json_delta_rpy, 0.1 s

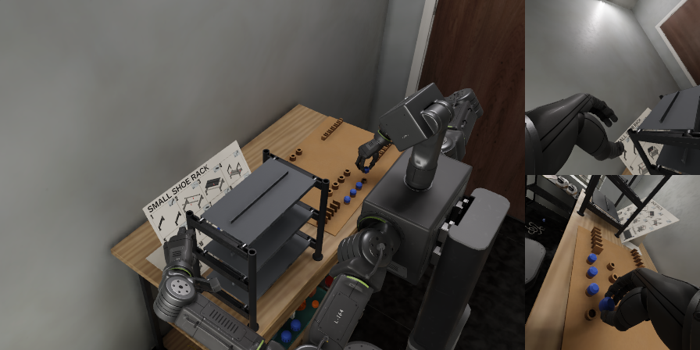R 374 -475 76, -1 0 -100, 57 82 0, 16, tips 13 25 104, 21 55 105, 5 53 104, -8 36 47, -18 35 42. L 408 413 442, 30 -61 -73, -61 47 -64, 31, tips 8 -18 104, 18 -61 105, 4 -62 105, -8 -34 56, -18 -33 50. Base. Camera -205 983 1407, 44 -60 -67, -81 -59 0

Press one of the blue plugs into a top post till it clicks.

{"right": {"position": {"x": 6.4, "y": 16.8, "z": 14.9}, "grip": 0.01, "middle": {"middle_x": 0.2, "middle_y": 1.0, "middle_z": 0.0}}}
